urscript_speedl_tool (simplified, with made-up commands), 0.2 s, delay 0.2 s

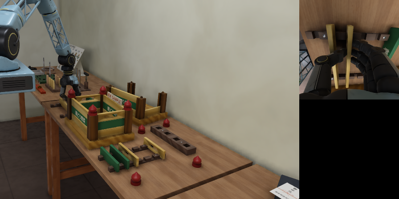R -488 598 1777, 7 100 5, 83 -9 56, 7, tips 0 -16 175, 30 14 178, 0 14 178, -30 14 178. Base. Camera 648, 2 30 95, 100 -7 0

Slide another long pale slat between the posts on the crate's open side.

speedl(in_tool([-0.001, 0.002, -0.014, 0.00, 0.00, 0.00]), a=5)
rq_move(255)
set_thumb([0.000, 0.000, 0.000])
set_index([0.000, 0.000, 0.000])
set_middle([0.000, 0.000, 0.000])
set_ring([0.000, 0.000, 0.000])
set_base([0.000, 0.000, 0.00])
